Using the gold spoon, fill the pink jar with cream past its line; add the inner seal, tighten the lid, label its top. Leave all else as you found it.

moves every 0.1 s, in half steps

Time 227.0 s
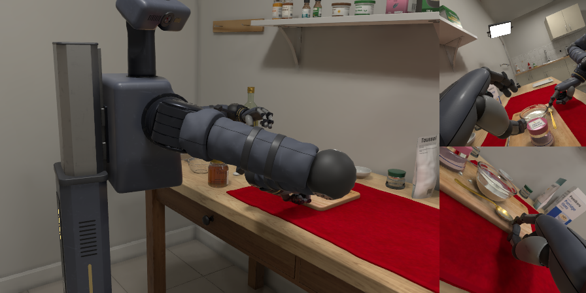C513 R558614547529593523573463558000t533578594i529610621m505540564r490538559l478538554e556557449 L537572627528559424449576541049t515485625i524421625m506421626r490460566l478461560e438569659

R503492493
R509482484
R514462473
R519446465
R526436459500496500500e469446435
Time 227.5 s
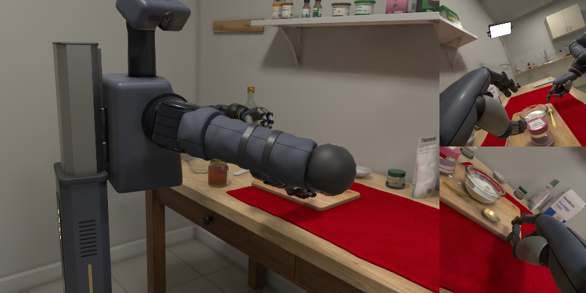C513 R561606542529593523573463558000t533578594i529610621m505540564r490538559l478538554e553552441 L537572627528559424449576540049t515485625i524421625m506421626r490460566l478461560e438569659

R535432458500492500500
R546434459500488500500
R551436461500486500500
R554436460500486500500
R552440464500484500500
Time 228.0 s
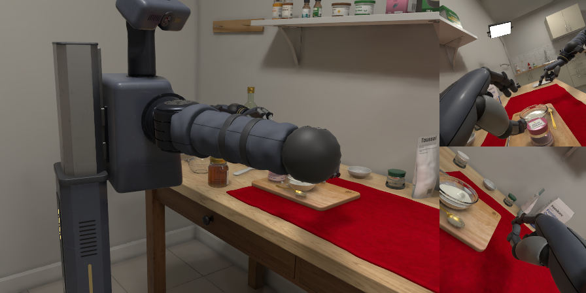C513 R573588531526593526566463566000t533578594i529610621m505540564r490538559l478538554e540540422 L537572626528559424449576540049t515485625i524421625m506421626r490460566l478461560e438569659

R540452472500488500500
R528468481500492500500
R515484491
hold
hold
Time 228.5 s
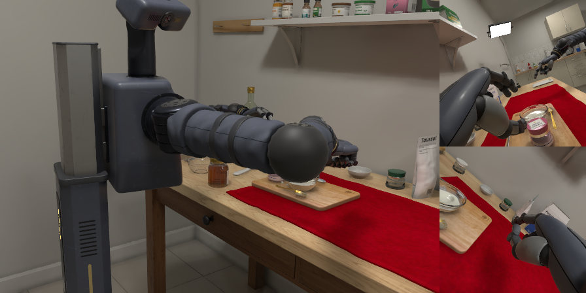C513 R580581527524593528561463570000t533578594i529610621m505540564r490538559l478538554e535539418 L537572627528559424449576540049t515485625i524421625m506421626r490460566l478461560e438569659

hold
hold
hold
Rt500493508i499499501m500499505r500499501
Rt497472524i496498501m500500523r500496511l501497505
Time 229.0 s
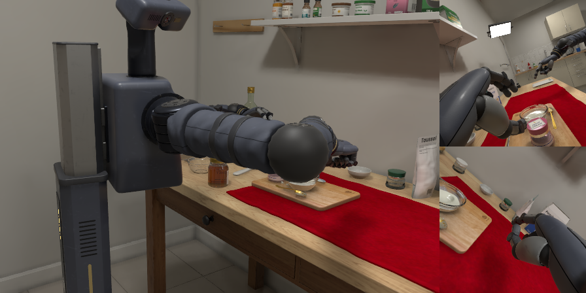C513 R580581527525593528561463570000t533577596i529610622m505540565r490538559l478538554e535539418 L537572627528559424449576541049t515485625i524421625m506421626r490460566l478461560e438568659

Rt491443531i494497502m499526552r499509545l502497526
Rt487428523i494497502m499559555r497546561l498520550
Rt485436507r498570548l493560545
Rt490460497i498498501m500539510r498562519l492567522
Rt495481496m500520500r500527502l497544500
